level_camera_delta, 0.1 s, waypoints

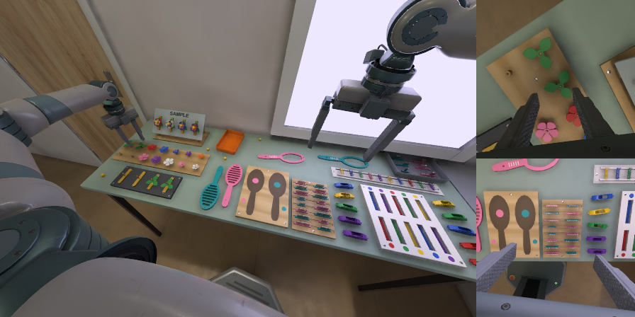R 269 297 305, 0 100 0, 93 0 -36, 128. L -518 536 608, 1 100 -1, 58 0 81, 55. Base. Camera 593, 0 74 67, 100 0 0

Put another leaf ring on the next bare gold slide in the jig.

R500500499500500500500 L495500507501499501500 B500500500
